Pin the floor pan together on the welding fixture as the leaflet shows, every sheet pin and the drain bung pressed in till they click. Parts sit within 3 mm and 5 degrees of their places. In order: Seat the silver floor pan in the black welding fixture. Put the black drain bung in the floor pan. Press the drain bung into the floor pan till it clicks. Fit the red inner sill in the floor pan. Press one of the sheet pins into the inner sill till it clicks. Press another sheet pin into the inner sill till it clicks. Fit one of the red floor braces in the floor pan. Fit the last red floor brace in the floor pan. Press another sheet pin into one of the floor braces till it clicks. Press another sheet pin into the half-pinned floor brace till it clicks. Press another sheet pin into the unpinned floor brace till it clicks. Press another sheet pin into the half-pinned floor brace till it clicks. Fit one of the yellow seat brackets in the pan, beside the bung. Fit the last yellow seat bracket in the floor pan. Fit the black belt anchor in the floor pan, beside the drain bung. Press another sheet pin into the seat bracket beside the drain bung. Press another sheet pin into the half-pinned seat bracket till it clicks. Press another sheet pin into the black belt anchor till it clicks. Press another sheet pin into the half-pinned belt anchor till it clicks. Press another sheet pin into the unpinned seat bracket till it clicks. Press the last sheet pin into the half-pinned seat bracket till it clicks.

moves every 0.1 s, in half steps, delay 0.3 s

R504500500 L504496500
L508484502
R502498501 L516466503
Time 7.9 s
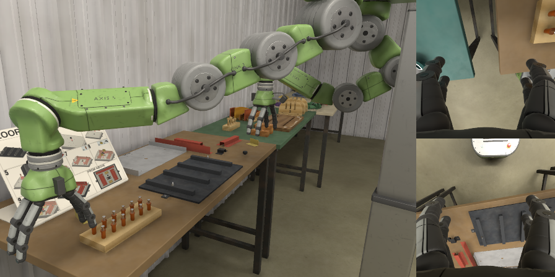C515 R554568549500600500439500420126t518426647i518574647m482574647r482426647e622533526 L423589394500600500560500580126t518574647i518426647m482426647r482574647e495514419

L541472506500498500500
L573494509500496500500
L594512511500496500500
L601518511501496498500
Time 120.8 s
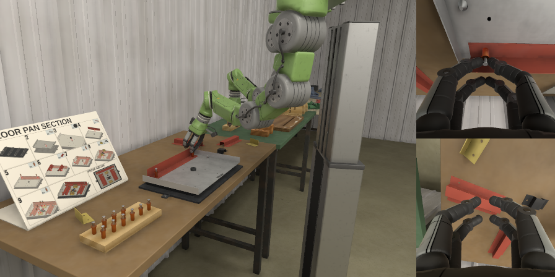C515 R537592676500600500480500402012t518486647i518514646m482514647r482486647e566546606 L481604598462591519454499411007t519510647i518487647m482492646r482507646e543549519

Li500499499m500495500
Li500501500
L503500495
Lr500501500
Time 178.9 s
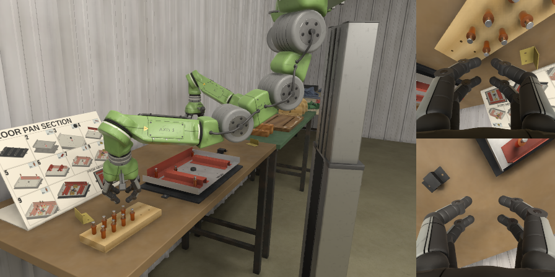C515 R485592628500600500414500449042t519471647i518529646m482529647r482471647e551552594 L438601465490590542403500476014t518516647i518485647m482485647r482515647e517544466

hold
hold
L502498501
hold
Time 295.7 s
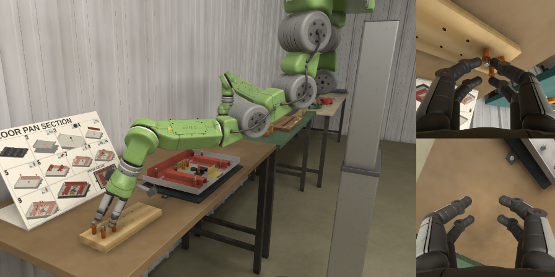C515 R524592627500600500403500474043t519470647i518530647m482529646r482471646e590550593 L434606442458591500499500400011t518513647i518486646m482487646r482513646e530543474

Lt500501499m500504500r500496500
Lm500504500r500496500
Lm500504500r500496500
Lt500498500i500504499m500502499r500498499
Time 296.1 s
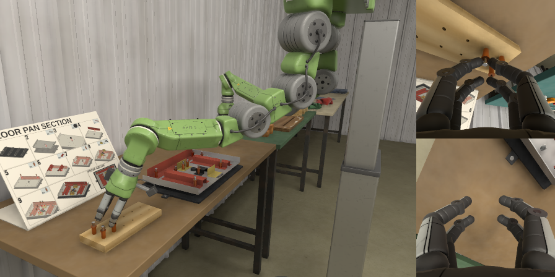C515 R524592627500600500403500474043t519470647i518530647m482529646r482471646e590550593 L434606442458591500499500400008t518511647i518487647m482491646r482509646e530543474

Lt500495499i500508498m500506497r500494497
Lt500496499i500506498m500505497r500495497
Lm500504498r500496498
hold
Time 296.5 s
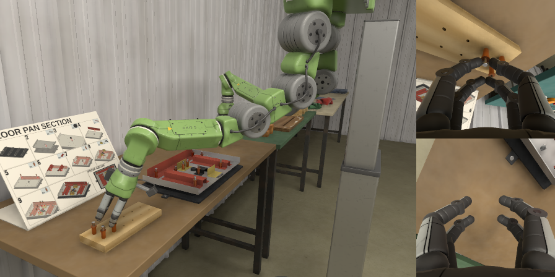C515 R524592627500600500403500474043t519470647i518530647m482529646r482471646e590550593 L434606442458591500499500400007t518511646i518488646m482493646r482507647e530543474

hold
L502488501t500497499
L502478501
L502472501
L504468502
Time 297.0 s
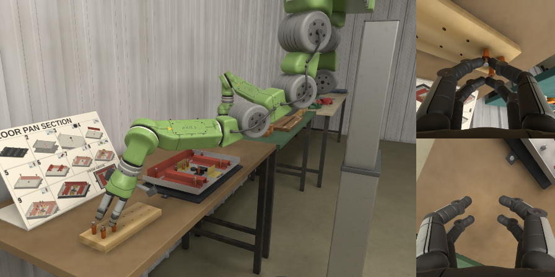C515 R524592627500600500403500474043t519470647i518530647m482529646r482471646e590550593 L434606442458591500499500400005t518511646i518489646m482493646r482506646e530543474

L504454502
L503438508
L505438537
L508452572
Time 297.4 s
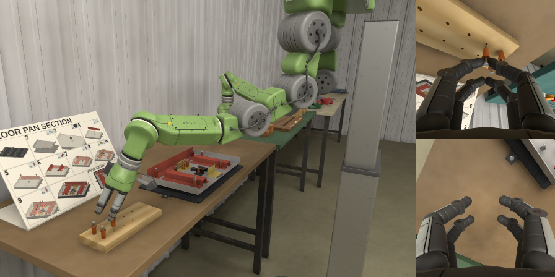C515 R524592627500600500403500474043t519470647i518530647m482529646r482471646e590550593 L434601442458591500499500400005t518510646i518489646m482493646r482506646e531542474

L511474595
L514490608t500496498m500505498r500495498e525514542
L517498611i500505498m500506498r500494498e527516541
L522500609501498498500e529512538
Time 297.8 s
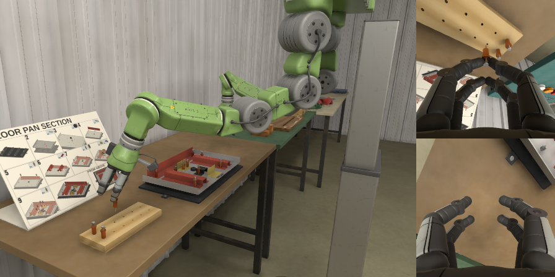C515 R524592627500600500403500474043t519470647i518530647m482529646r482471646e590550593 L434589450457590500500500400005t518510646i518489646m482493646r482506646e533540478

L527498607e532510535
L530498606502500501500
L534498606502500501500
L541500603
